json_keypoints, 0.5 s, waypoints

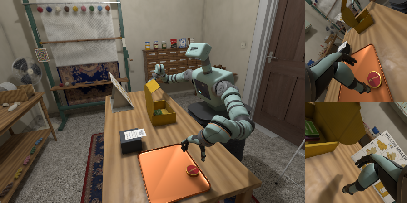R 485 -273 136, 0 0 -100, 98 21 1, 67, tips 12 0 104, 18 79 105, 4 80 105. L 514 542 110, 1 -2 -100, -46 89 -2, 73, tips 13 3 104, 18 -82 105, 4 -82 105. Base. Camera 788 999 576, -22 -90 -39, -96 26 -6
{"right": {"points": [484.4, -273.7, 256.0, 442.3, -282.5, 135.8, 527.5, -263.8, 136.2], "thumb": [12.4, -0.5, 104.2], "index": [17.7, 79.2, 105.1], "middle": [3.6, 79.7, 105.1]}, "left": {"points": [512.8, 544.3, 230.3, 492.4, 582.8, 109.3, 534.7, 500.3, 111.4], "thumb": [12.9, 3.0, 104.3], "index": [18.0, -82.3, 104.9], "middle": [3.6, -82.3, 105.1]}, "base": [0.0, 0.0, 0.000]}

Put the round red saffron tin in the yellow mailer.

{"right": {"points": [484.5, -273.8, 255.9, 442.2, -282.5, 135.7, 527.8, -263.8, 136.2], "thumb": [12.5, -0.6, 104.2], "index": [17.6, 79.4, 105.1], "middle": [3.6, 79.9, 105.1]}, "left": {"points": [514.1, 545.8, 134.9, 493.8, 583.9, 13.9, 535.5, 502.7, 15.9], "thumb": [13.1, 3.0, 104.3], "index": [17.9, -82.4, 104.9], "middle": [3.6, -81.8, 105.8]}, "base": [0.2, -0.1, 0.000]}
